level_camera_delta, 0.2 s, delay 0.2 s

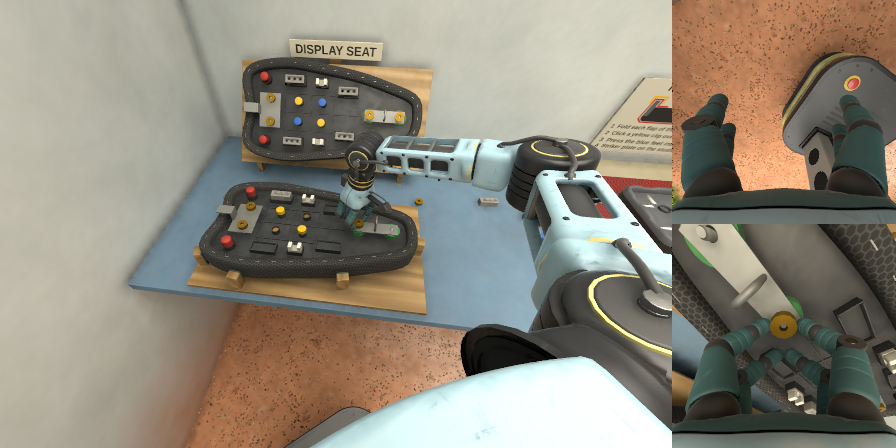R 48 551 482, -6 100 6, -70 0 -71, 25, tips 19 -21 131, 19 21 131, -19 8 128, -19 -8 128. L -285 968 -220, 0 100 0, 54 0 84, 112, tips 19 66 131, 19 -66 131, -19 -66 131, -19 66 131. Base. Head -29 50. Camera 1453, 0 77 64, 100 0 0

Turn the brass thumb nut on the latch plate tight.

R495500484500386500509t500496500i500505500m500516503r500485503 L500500500500500500500 B500500500
